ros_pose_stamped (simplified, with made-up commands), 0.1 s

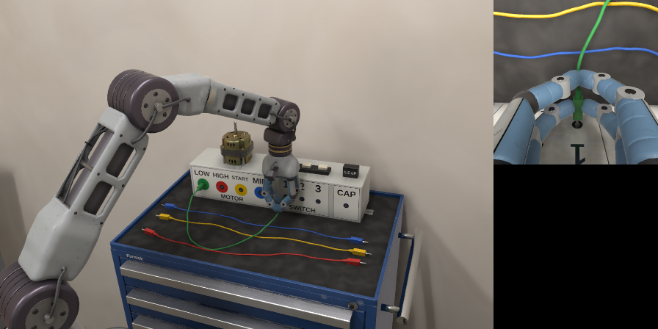R 860 -277 54, -1 1 -100, -8 100 1, 0, tips 19 -1 146, 18 8 147, -18 13 146, -18 -8 145. Camera -199 -690 737, 81 39 -44, 40 -91 -6
pose: {position: {x: 0.8599, y: -0.2768, z: 0.0542}, orientation: {x: 0.038, y: -0.999, z: -0.003, w: 0.005}}
gripper: {position: 0.0000}
thumb: {thumb_x: 0.0187, thumb_y: -0.0007, thumb_z: 0.1455}
index: {index_x: 0.0184, index_y: 0.0077, index_z: 0.1466}
middle: {middle_x: -0.0184, middle_y: 0.0127, middle_z: 0.1457}
ring: {ring_x: -0.0184, ring_y: -0.0081, ring_z: 0.1452}

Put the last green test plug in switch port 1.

pose: {position: {x: 0.8616, y: -0.2766, z: 0.0551}, orientation: {x: 0.038, y: -0.999, z: -0.003, w: 0.004}}
thumb: {thumb_x: 0.0186, thumb_y: 0.0334, thumb_z: 0.1184}
index: {index_x: 0.0184, index_y: -0.0406, index_z: 0.1027}
middle: {middle_x: -0.0184, middle_y: -0.0344, middle_z: 0.1076}
ring: {ring_x: -0.0184, ring_y: 0.0376, ring_z: 0.1063}
